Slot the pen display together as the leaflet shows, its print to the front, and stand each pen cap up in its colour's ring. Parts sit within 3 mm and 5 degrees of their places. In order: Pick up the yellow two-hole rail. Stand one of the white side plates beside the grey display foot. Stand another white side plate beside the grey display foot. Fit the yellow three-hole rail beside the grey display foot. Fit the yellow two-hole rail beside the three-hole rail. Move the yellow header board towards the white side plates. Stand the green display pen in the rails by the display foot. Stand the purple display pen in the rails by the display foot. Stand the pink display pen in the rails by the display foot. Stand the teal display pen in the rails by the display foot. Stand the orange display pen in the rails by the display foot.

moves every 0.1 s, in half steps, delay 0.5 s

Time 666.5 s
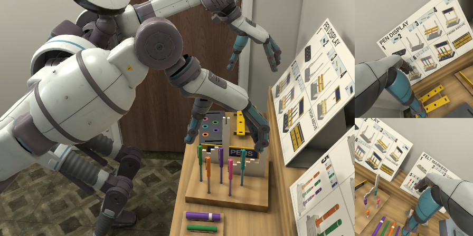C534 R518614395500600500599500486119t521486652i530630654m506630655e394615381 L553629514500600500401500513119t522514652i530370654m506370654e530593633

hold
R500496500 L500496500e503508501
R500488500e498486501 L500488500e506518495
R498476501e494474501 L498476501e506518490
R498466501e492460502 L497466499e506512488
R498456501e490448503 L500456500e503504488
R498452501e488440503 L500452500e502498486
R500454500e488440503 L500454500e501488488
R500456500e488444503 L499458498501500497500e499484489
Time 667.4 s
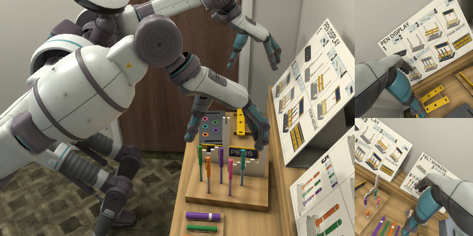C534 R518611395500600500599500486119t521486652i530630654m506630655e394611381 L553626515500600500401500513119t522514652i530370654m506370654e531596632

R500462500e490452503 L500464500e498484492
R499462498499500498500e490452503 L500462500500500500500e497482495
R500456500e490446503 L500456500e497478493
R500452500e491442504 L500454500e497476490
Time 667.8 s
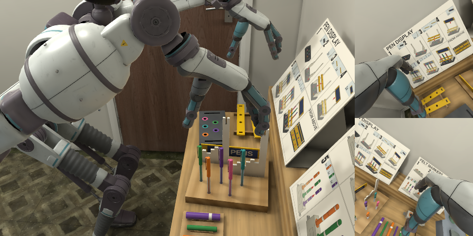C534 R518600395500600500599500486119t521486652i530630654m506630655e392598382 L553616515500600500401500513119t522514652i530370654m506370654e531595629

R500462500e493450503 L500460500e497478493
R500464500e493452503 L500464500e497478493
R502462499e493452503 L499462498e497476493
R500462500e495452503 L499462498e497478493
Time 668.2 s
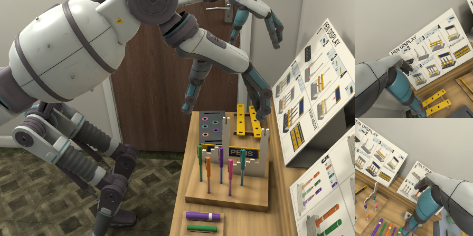C534 R518591395500600499599499486119t521486652i530630654m506630655e390586382 L553607514500600500401500513119t522514652i530370654m506370654e531591627

R498460501e493450503 L500460500e495474494
R498456501e491446504 L501458502e495474494
R500458500e491446504 L498458501e495476494
R500458500e491444504 L500458500e495474494
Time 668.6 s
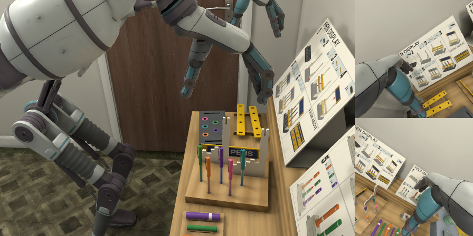C534 R518582395500600499599500486119t521486652i530630654m506630655e389575383 L553597514500600500401500513119t522514652i530370654m506370654e530586626

R500460500e491446504 L500462500e493474495
R500460500e491444504 L500462500e492476493
R502458499e489436505 L500458500e493478490
R500460500e490436507 L500460500e490480489
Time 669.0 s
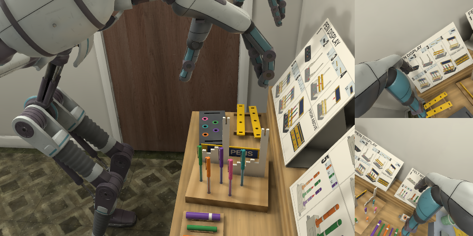C534 R517573395500600499599499486119t521486652i530630654m506630655e387563384 L553589515500600500401500513119t522514652i530370654m506370654e529580624

R500472500e491444504 L500472500e489486492
R502482499e493454503 L502484499e489496492
R504496498501500502500e496472502 L504498498e495514489
R504504498e501492502 Le499520489
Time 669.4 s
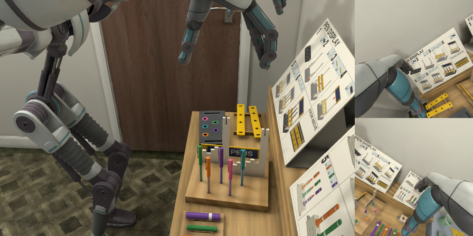C534 R518563395500600499599500486119t521486652i530630654m506630655e385549385 L553578515500600500401500513119t522514652i530370654m506370654e528574623

Re500502500 L502502499
L500496500500500500500
hold
hold
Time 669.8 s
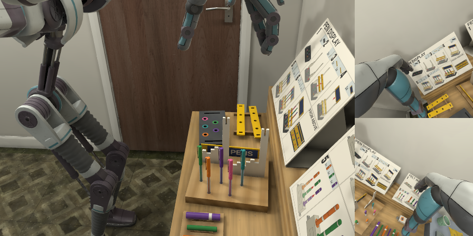C534 R518560395500600499599500486119t521486652i530630654m506630655e384539386 L553576515500600500401500513119t522514652i530370654m506370654e526574621

B499499500
B497496501
B494492502
B491488503
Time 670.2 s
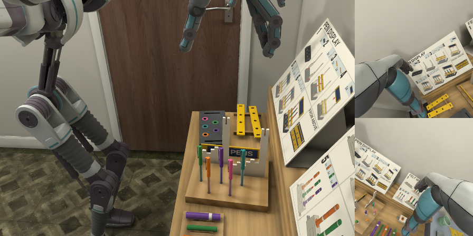C534 R518560395499600499599501486119t521486652i530630654m506630655e384539386 L553576515500600500401500513119t522514652i530370654m506370654e526576620

B488484504
L496496495 B485480505
R497500499 B483477505
B480474506
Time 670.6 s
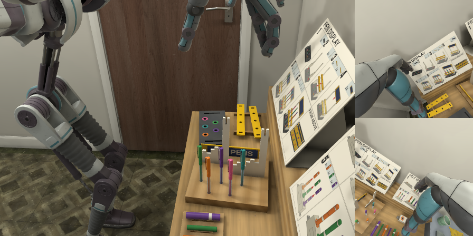C534 R517560394499600499599501487119t521486652i530630654m506630655e383539385 L552576514499600500401500513119t522514652i530370654m506370654e524576619

B478471507
B476468508
B475466508
B474465509
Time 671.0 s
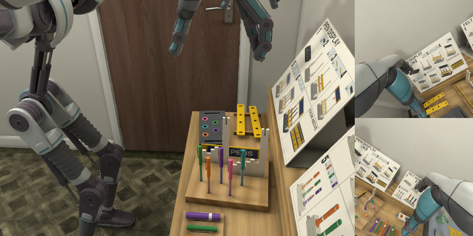C534 R512560388499600499599501488119t521486652i530630654m506630655e378539377 L545576509500600500401500512119t522514652i530370654m506370654e516575613

B473464509
B472463509
B471462509
B471462510
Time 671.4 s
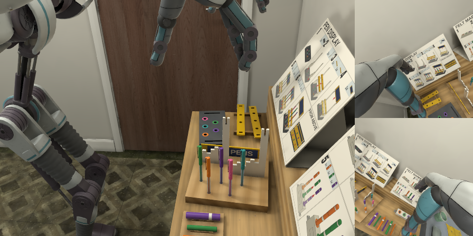C534 R504560379499600499600501490119t521486652i530630654m506630655e370539365 L534576500500600500400500509119t522514652i530370654m506370654e503575604

B472462510
B473463509
B474465508
B475467508
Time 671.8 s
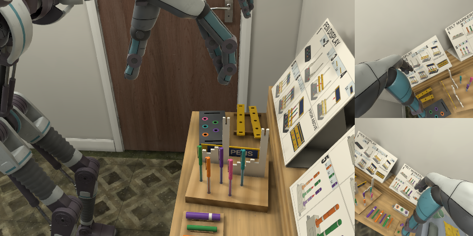C534 R495560368499600499600501493119t521486652i530630654m506630655e361539350 L522576490500600500400500507119t522514652i530370654m506370654e487575593

B477469508
B478472507
B480475506
B483478505
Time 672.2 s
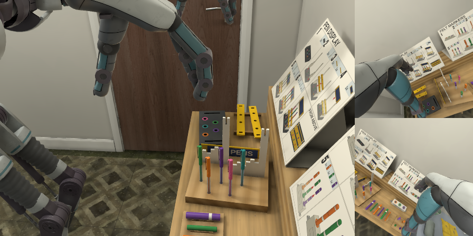C534 R486560356500600499600500496119t521486652i530630654m506630655e353539335 L509576478500600500400500504119t522514652i530370654m506370654e472575581

B486481505
B489485504
B492489503
B495493501
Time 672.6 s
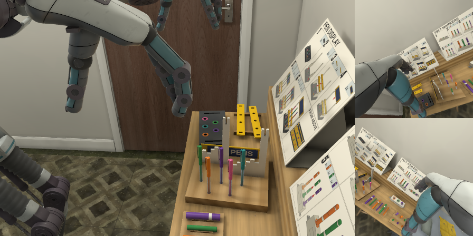C534 R478560347500600500600500498119t521486652i530630654m506630655e346539323 L500576470500600500400500502119t522514652i530370654m506370654e460575572

hold
hold
hold
hold
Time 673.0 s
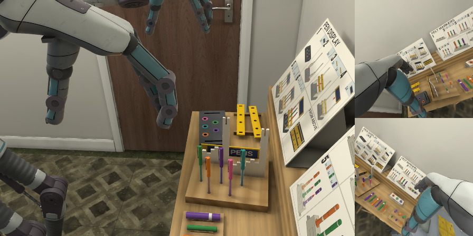C534 R475560342500600500600500499119t521486652i530630654m506630655e343539316 L495576465500600500400500500119t522514652i530370654m506370654e454575567

hold
hold
hold
hold
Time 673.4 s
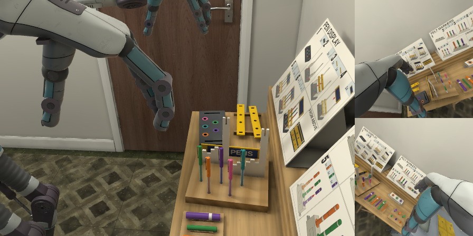C534 R475560342500600499600500499119t521486652i530630654m506630655e343539316 L494576465500600500400500500119t522514652i530370654m506370654e453575566

hold
L510506511t500499500i500501500m500501500e495486522
L518514523499502498500t500496501i500504501m500505500e489472545
L527536538499504498500t500492501i500507501m500508500e480472569
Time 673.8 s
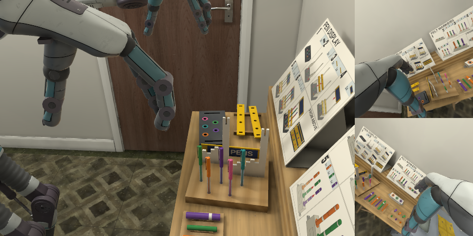C534 R475560341500600499600500499119t521486652i530630654m506630655e343539316 L494576465500600500400500500119t522514652i530370654m506370654e453575566

L535560550499504498500t500490501i500509501m500510500e477502573
L540576556498506496500t500490500i500510500m500511500e476536565
L542580555498506496500t500490500i500510500m500511500e474550561
L543580553498504496500t499490500i500510500m500511500e473548555
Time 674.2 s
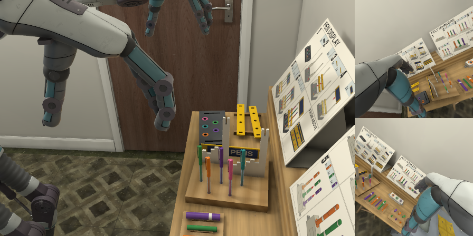C534 R475560341500600500600500499119t521486652i530630654m506630655e343539316 L496578467500600500400500501119t522512652i530372654m506371654e452572571

L540582552498504496500t499489500i500510500m500511500e472548553
L540578552500506496500t500489500i500511500m500511500e471560545
L539578554500506496500t500489500i500510500m500511500e469562542
L541580553498504496500t500490500i500510500m500510500e467550542
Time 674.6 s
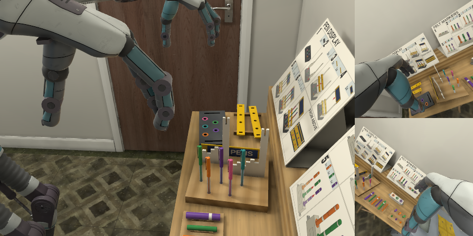C534 R475560342500600500600500499119t521486652i530630654m506630655e343539316 L505592478503600500400503505093t522499653i530385655m506385654e447577585

L541582553498504496500t500491500i500510500m500510500
L541578553500506496500t500491500i500511500m500510500
L541580553500506496500t500492500i500506500m500505500
L540578552498504496500t500498500i500504500m500504500
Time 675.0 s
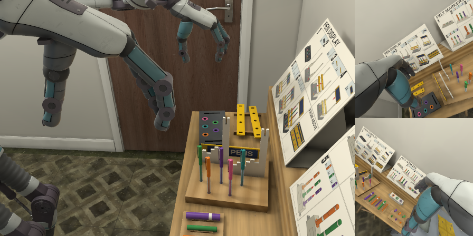C534 R475560342500600500600500499119t521486652i530630654m506630655e343539316 L515612491505600499401505509063t521484653i530400655m506401654e441589595

L539580554498504496500t500497500e473528531
L541578553500504496500t500499500i500503500m500501500e474524528
L541578553500504496500t501494499i500505499m500502499e475528521
L539578550498506496500t500499500i500500499m499500500e475528517
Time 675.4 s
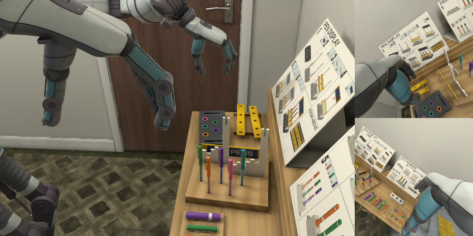C534 R475560342500600500600500499119t521486652i530630654m506630655e343539316 L523627501507600499401507513043t521475653i530411655m506411654e434598603

L536584547498506496500i500498500m500500501e477530513
L531586541m500499500e482530509
L525588533498502496500e486534502
L519586522500502496500e488534497
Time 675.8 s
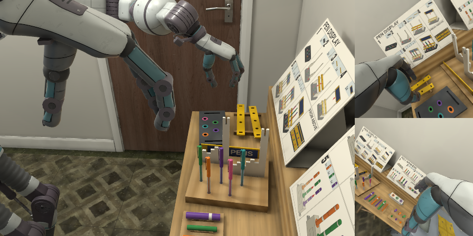C534 R475560342500600499600500499119t521486652i530630654m506630655e343539316 L532645513509600499402509516037t521472653i530415655m506413654e428604608

L511582514e490532494
L505566506
L501548502
L502522499
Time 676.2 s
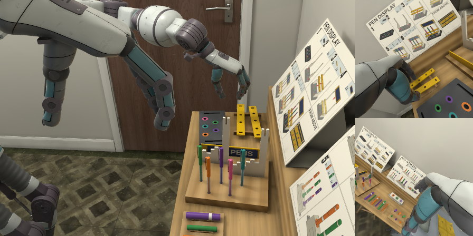C534 R475560342500600499600500499119t521486652i530630654m506630655e343539316 L539663523511599498402511519038t521472653i530413655m506413654e424610610

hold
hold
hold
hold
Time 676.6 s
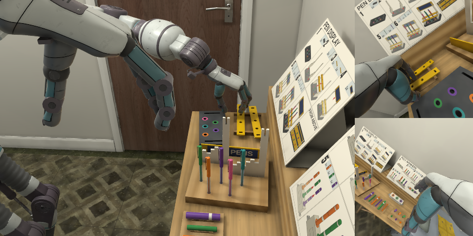C534 R475560342500600499600500499119t521486652i530630654m506630655e343539316 L540679525512599498403512520038t521472653i530413655m506412654e423616608

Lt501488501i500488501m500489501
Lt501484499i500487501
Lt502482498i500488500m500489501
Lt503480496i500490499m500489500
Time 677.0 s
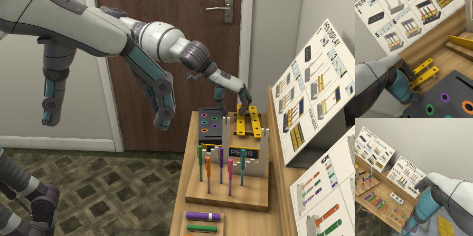C534 R475560342500600499600500499119t521486652i530630654m506630655e343539316 L541679525512599498403512520038t521472653i530413655m506412654e422617608

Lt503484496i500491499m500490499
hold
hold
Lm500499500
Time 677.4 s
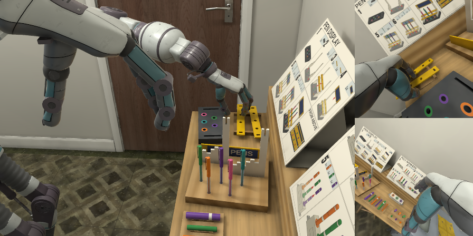C534 R475560342500600499600500499119t521486652i530630654m506630655e343539316 L541679525512599498403512520036t523457653i530400656m506402655e423617608

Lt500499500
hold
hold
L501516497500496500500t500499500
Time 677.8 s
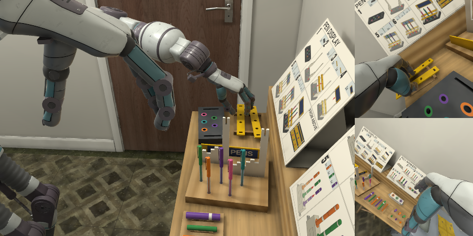C534 R475560342500600499600500499119t521486652i530630654m506630655e343539316 L541679525512599498403512519029t525441649i530391655m506392654e423617608

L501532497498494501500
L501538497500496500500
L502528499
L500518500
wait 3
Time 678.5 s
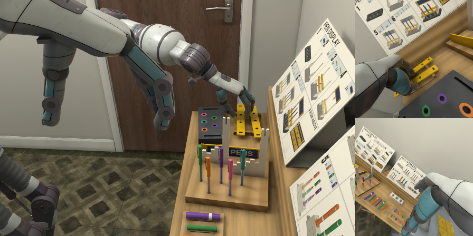C534 R475560342500600499600500499119t521486652i530630654m506630655e343539316 L541683524512599498402512517028t526440649i530391655m506392654e422620606

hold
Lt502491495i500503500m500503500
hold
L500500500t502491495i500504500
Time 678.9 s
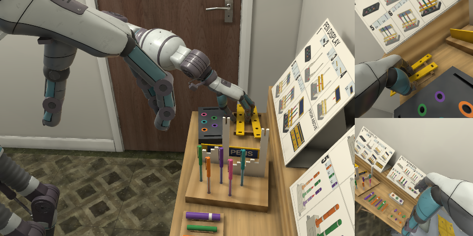C534 R475560342500600499600500499119t521486652i530630654m506630655e343539316 L541686524512599498402512516028t526440649i530391655m506392654e422621605

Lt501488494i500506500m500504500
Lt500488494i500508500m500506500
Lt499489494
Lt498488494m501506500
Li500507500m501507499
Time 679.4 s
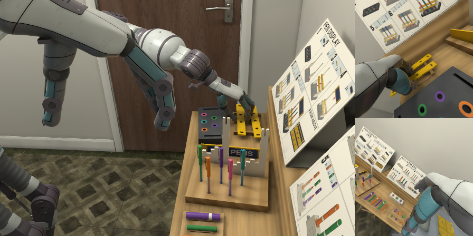C534 R475560342500600499600500499119t521486652i530630654m506630655e343539316 L541687524512599498402512517023t527435646i530391654m506393654e422621605

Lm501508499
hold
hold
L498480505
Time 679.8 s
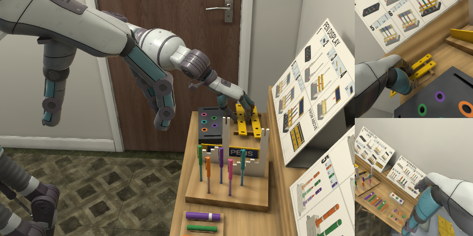C534 R475560342500600499600500499119t521486652i530630654m506630655e343539316 L541687524512599498402512517021t527434646i530391654m506393655e422621605

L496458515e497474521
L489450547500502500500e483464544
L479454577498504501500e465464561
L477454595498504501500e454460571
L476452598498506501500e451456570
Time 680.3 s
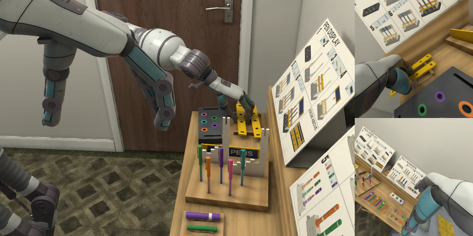C534 R475560342500600499600500499119t521486652i530630654m506630655e343539316 L541686524512599498402512517021t526433646i530391654m506393655e422621606

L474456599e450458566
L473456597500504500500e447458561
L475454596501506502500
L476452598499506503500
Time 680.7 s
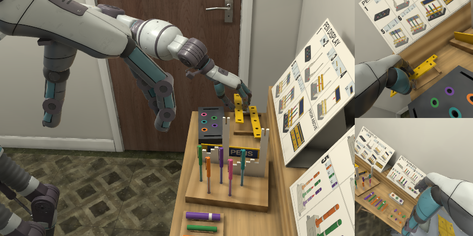C534 R475560341500600500600500499119t521486652i530630654m506630655e343539316 L538676536513599498402513518021t526433646i530391654m506393655e415612618

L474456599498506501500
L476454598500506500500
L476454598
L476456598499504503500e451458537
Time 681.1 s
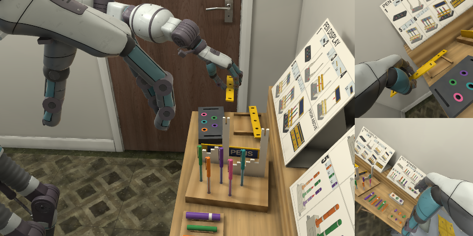C534 R475560342500600500600500499119t521486652i530630654m506630655e343539316 L532666558513599498403513522021t526433646i530391654m506393655e404603631

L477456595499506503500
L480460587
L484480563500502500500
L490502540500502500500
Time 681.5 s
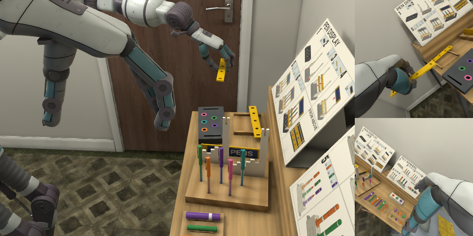C534 R475560342500600500600500499119t521486652i530630654m506630655e343539316 L526655579513599497404513526021t526433646i530391654m506393655e391595641

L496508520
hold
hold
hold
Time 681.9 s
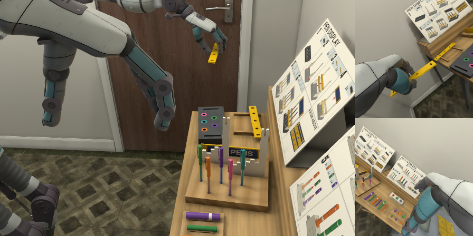C534 R475560342500600500600500499119t521486652i530630654m506630655e343539316 L521647598512599496405513529021t526433646i530391654m506393655e382589647

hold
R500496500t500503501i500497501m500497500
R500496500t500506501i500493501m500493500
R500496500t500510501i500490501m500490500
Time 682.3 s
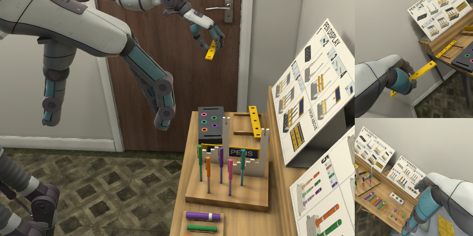C534 R475560342500600499600500499119t521486652i530630654m506630655e343539316 L520648602512599496405513530021t526433646i530391654m506393655e381589647

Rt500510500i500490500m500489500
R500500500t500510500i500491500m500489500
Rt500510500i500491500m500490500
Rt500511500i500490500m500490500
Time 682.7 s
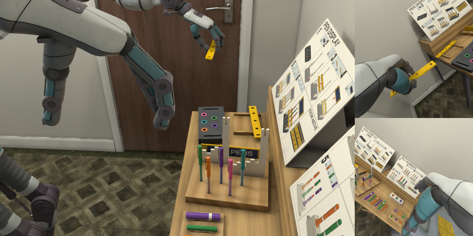C534 R475560342500600499600500499116t521489653i530626655m506627654e343539316 L520648602512599496405512530021t526433646i530391654m506393655e381589647

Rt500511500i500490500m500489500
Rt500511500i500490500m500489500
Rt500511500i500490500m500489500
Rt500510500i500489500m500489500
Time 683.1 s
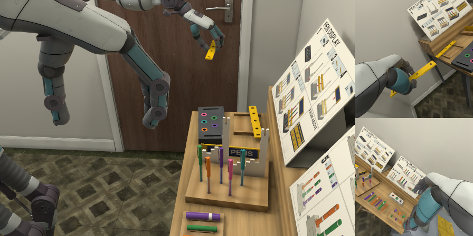C534 R475560342500600499600500499090t522503653i530613655m506613654e343538316 L520648602512599496405512530021t526433646i530391654m506393655e381589647

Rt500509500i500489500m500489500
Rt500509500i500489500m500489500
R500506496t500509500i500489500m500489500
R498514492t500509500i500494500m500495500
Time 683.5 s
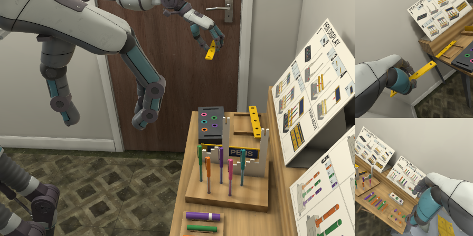C534 R475560342500600499600500499062t521516653i530600655m506599655e343538316 L520648602512599496405512530021t526433646i530391654m506393655e381589647

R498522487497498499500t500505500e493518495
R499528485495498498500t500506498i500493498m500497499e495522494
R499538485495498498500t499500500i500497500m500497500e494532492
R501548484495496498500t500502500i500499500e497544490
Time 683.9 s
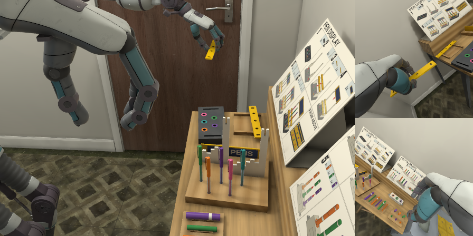C534 R475560341500600499600500499037t521528653i530585655m506585655e343539316 L520648602512599496405512530021t526433646i530391654m506393655e381589647

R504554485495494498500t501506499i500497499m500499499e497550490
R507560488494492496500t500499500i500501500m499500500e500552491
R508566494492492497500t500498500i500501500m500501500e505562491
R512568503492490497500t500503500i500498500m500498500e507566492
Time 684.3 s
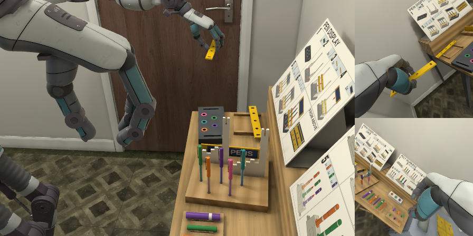C534 R475566338501600497600499501024t521535652i530578654m506581654e342544314 L520648602512599496405513530021t526433646i530391654m506393655e381589647

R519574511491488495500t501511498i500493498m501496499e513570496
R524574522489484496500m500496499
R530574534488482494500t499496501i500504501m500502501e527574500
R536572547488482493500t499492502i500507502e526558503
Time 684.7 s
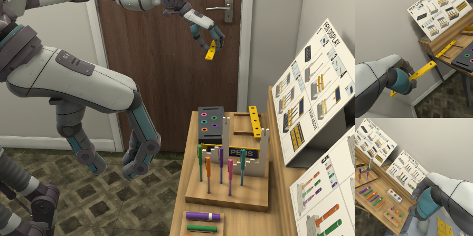C534 R476579336503600492600497506024t521535653i530579654m505580654e342557312 L520648602512599496405513530021t526433646i530391654m506393655e381589647

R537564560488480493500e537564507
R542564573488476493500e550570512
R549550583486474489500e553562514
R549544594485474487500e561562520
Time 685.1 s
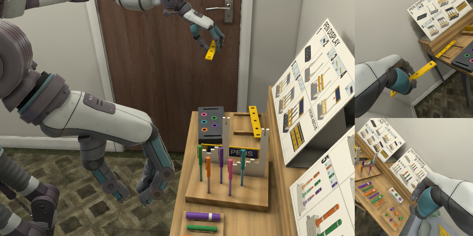C534 R481596340508599486598495518012t522543651i530574653m506577654e347574312 L520648602512599496405512530021t526433646i530391654m506393655e381589647

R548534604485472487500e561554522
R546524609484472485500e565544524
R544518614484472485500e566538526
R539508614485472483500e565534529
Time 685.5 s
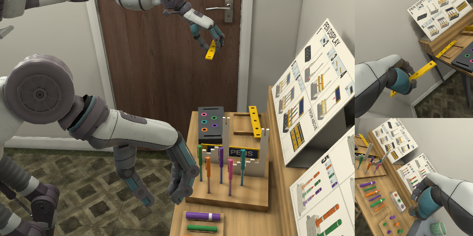C534 R491609355517596478593491535024t521536653i530580655m506580655e357588314 L520648602512599496405512530021t526433646i530391654m506393655e381589647

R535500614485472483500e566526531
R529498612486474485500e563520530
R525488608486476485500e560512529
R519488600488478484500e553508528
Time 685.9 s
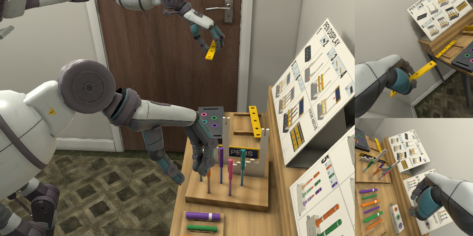C534 R502615379532590472583488555024t521536653i530580655m506580655e372599320 L520648602512599496405512530021t526433646i530391654m506393655e381589647

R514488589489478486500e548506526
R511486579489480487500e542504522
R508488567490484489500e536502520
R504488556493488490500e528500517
